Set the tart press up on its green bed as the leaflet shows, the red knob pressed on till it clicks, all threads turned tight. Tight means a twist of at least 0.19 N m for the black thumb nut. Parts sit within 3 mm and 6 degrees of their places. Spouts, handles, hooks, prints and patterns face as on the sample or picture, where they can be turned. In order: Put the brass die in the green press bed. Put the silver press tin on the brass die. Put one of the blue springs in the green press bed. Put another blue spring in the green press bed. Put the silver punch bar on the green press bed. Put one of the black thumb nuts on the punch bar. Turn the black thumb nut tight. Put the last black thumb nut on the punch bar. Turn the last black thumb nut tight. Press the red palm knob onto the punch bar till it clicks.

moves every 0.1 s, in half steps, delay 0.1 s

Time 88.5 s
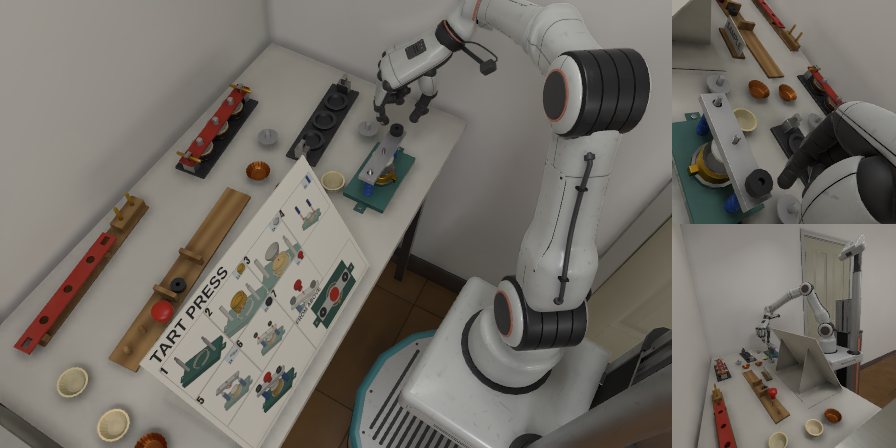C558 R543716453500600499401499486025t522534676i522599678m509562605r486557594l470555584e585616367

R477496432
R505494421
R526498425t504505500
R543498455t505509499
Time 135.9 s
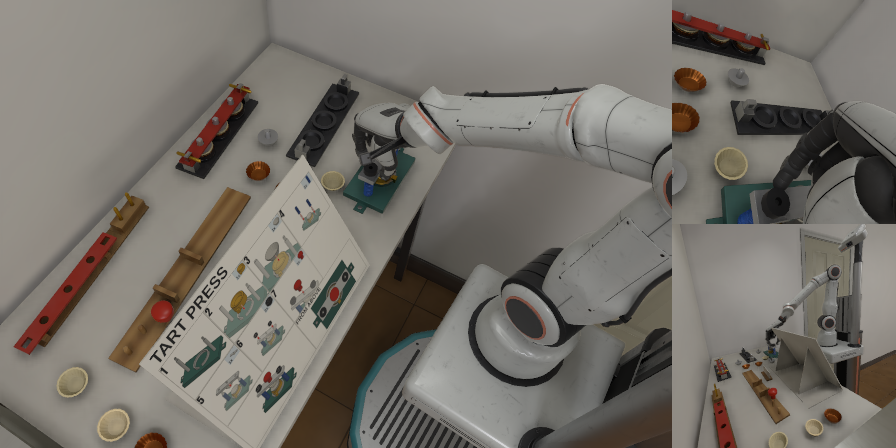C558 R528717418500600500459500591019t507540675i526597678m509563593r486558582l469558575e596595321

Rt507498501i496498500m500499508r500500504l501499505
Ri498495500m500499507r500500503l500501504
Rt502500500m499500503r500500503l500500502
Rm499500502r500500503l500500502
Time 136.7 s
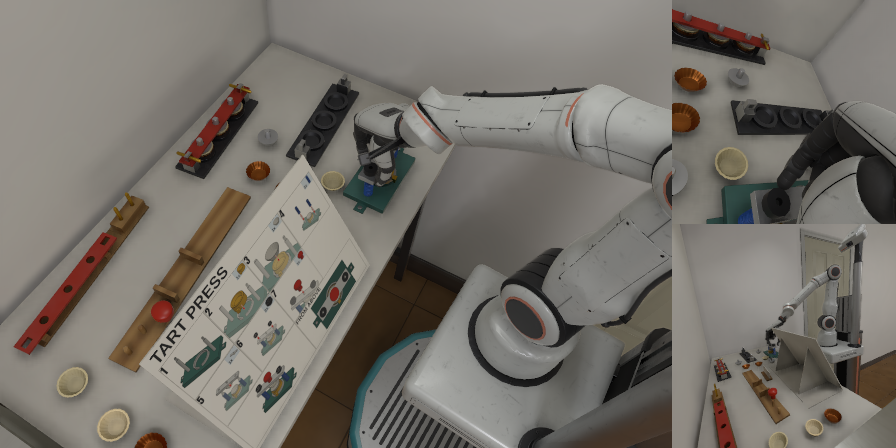C558 R527717418500600500459500591025t521534676i522599678m509562605r486557593l469557584e596595321

R500464500
R500472500
R500484500
hold
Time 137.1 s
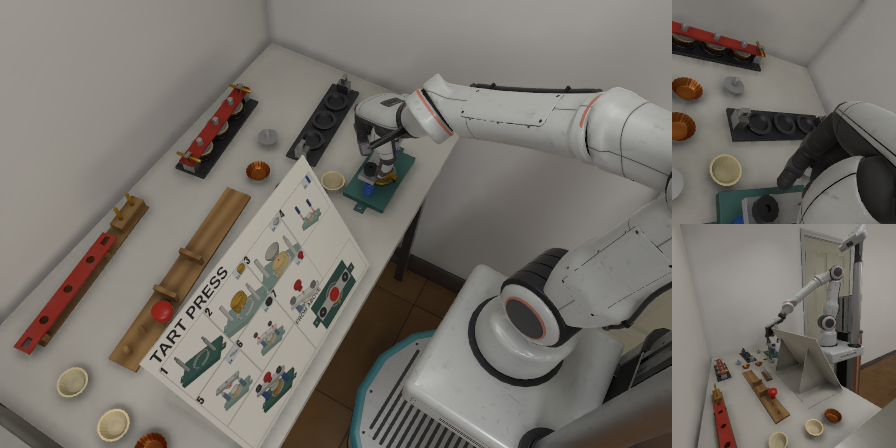C558 R527710418500600500459500591025t521534676i522599678m509562605r486557593l470556584e599596317

hold
hold
Rt501497501i500504501m500500503
Rt500485503i501515503m499501520
Rt500469503i506534502m497523552
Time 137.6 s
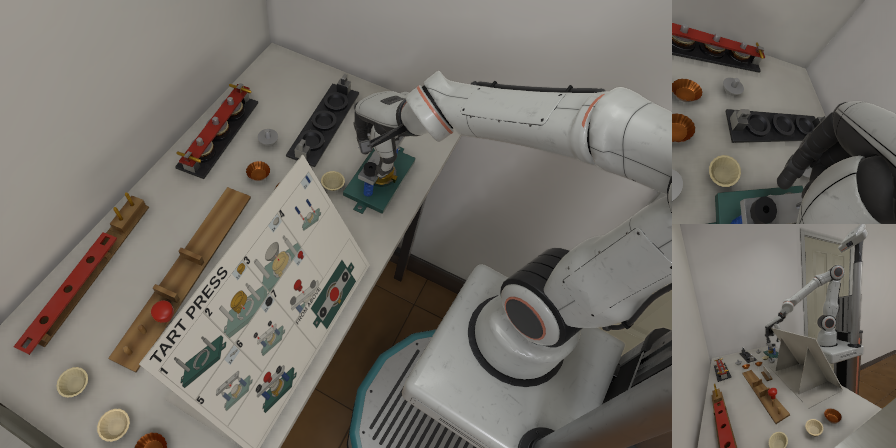C558 R527709418500600500459500591028t521532677i522602679m509561608r486557593l470556584e599596317

Rt501463500i507536499m496565565
Rt501467495i508530496m501575547
Ri507516496m503559516
Rm503529501
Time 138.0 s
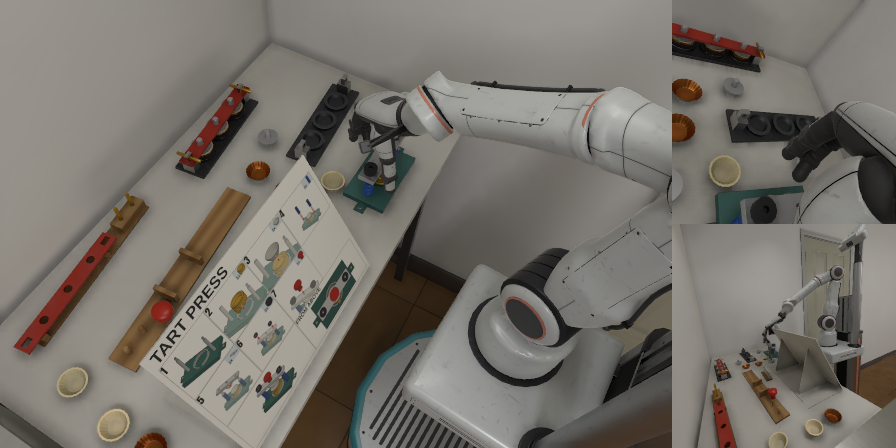C558 R527709418500600500459500591126t522490677i531644678m507630679r486557593l470556584e599596317

hold
Rt500499500
R497496500500498500500t500511502i500492501m500495500
R490488500500494500500t500517502i500486501m500489500
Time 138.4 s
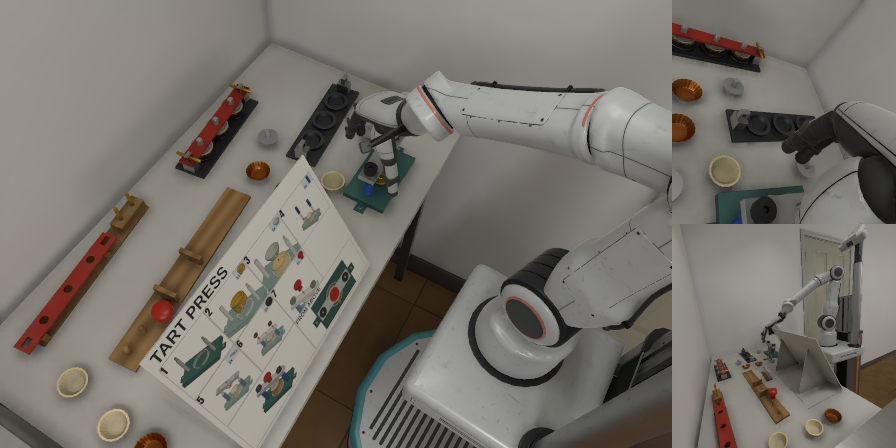C558 R527709418500600500459500591136t522485675i534648677m509648678r486557593l470556584e599596317

R476484498500488500500t500516501i500486501m500489500
R454488495498480501500t500511500i500488500m500489500
R435496494497472502500t500511500i500488500m500488500
R422502493497466502500t500513500i500489500m500488500
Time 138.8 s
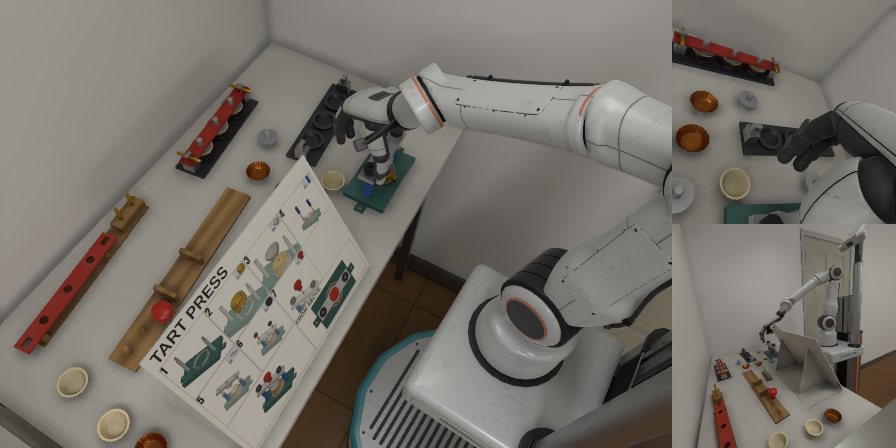C558 R522707418500600500451500587109t522503677i534631678m509636678r486557593l470556584e598596318

R417504493498464504500t500512500i500488500m500488500
R414506492498462504500t500510500i500488500m500488500
R413506491496462505500t500509500i500488500m500488500
R413508491496464505500t500509500i500488500m500488500
